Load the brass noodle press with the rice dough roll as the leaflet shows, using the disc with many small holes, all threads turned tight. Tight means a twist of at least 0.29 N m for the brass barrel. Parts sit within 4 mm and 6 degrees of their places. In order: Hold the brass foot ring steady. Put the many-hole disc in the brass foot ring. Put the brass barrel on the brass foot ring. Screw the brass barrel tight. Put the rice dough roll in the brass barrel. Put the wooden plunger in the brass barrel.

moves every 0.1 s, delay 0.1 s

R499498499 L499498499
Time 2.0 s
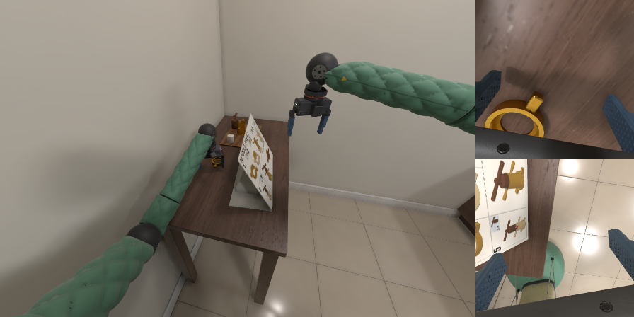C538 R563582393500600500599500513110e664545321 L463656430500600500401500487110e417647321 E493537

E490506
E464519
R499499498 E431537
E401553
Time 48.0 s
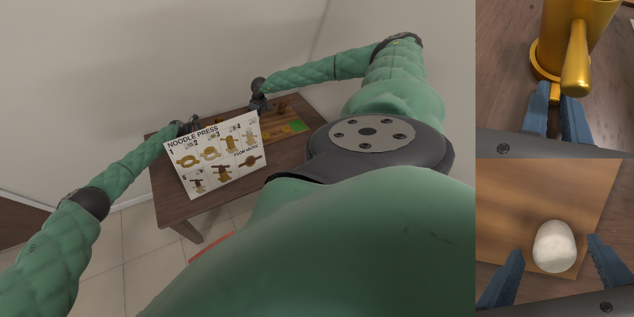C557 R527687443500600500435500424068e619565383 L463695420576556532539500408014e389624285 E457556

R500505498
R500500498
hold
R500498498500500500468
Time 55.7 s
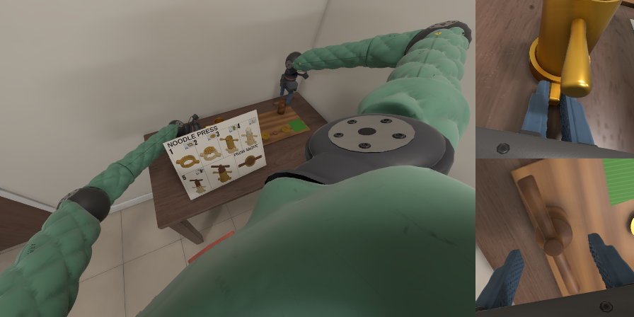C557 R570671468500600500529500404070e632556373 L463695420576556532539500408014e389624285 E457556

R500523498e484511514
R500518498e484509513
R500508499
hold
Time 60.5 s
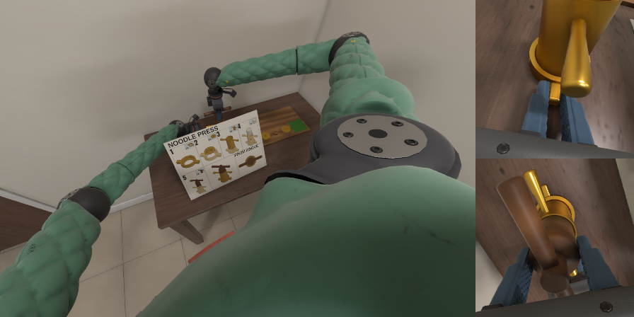C557 R474666424500600500525500403047e591570397 L464695420576556532539500408014e390624285 E457556

R500513498500500500520
R500508498
hold
hold
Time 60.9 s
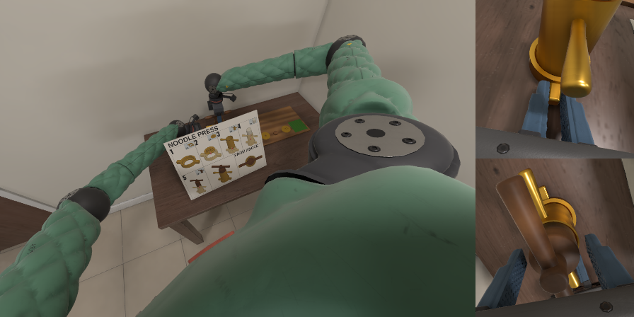C557 R474670424500600500525500403067e591572397 L464695420576556532539500408014e390624285 E457556

hold
hold
R500486499e494496503 L500497498500500500526
R500473499
R500461499
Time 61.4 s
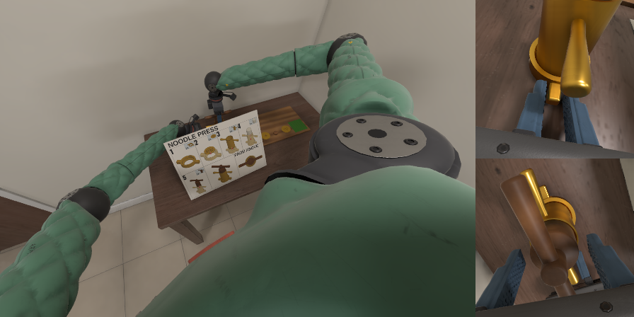C557 R474665424500600500525500403067e592569397 L464694420576556532539500408040e390623285 E457556

R500454498500500499500 L499497498
R500453498 L493489496
R500455499 L485481493
R500465498 L479472490
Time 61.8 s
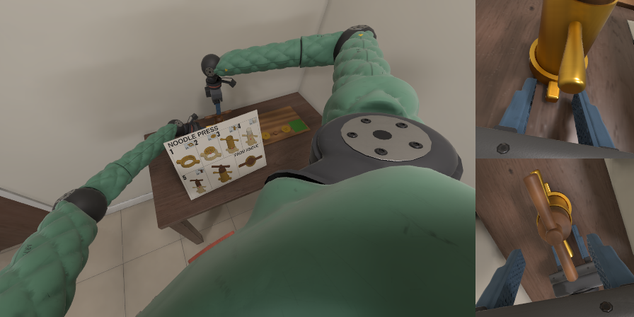C557 R474646424500600500525500403067e594564396 L461691419576556532539500408040e385622283 E457556

R500474498 L477469488
R500486498 L481472490
L487480494
L494490497
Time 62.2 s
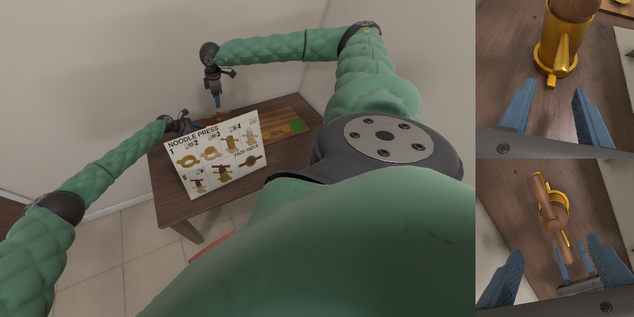C557 R474639424500600500525500403067e596562397 L453680415576556532539500408040e376617279 E457556

L499495498
Le507499506
hold
hold
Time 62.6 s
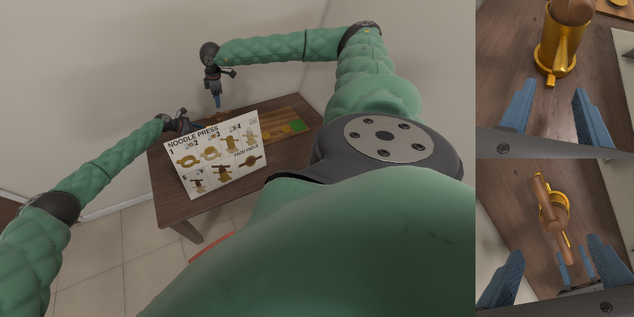C557 R474640424500600500525500403067e596562396 L452680415576556532539500408040e375616279 E457556

hold
hold
hold
R500498499
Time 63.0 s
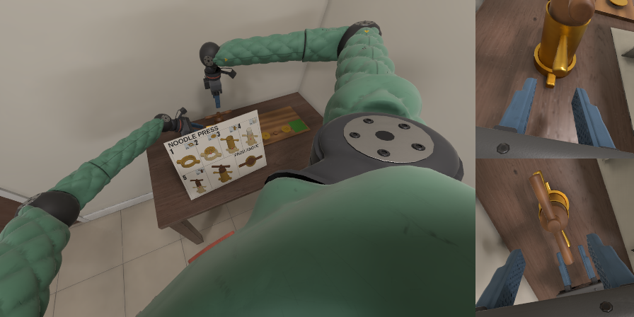C557 R474640424500600500525500403067e596562396 L453680415576556532539500408040e375616279 E457556

hold
hold
hold
hold
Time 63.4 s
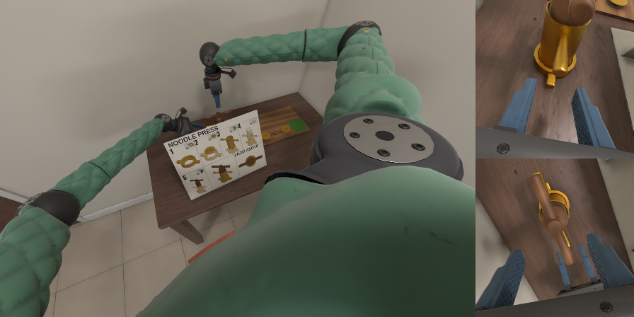C557 R474640424500600500525500403067e596562396 L453680415576556532539500408040e375616279 E457556

hold
hold
hold
hold
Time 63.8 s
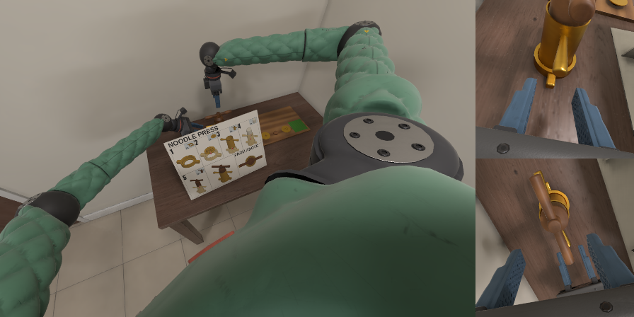C557 R474640424500600500525500403067e596562396 L453680415576556532539500408040e375616279 E457556

done
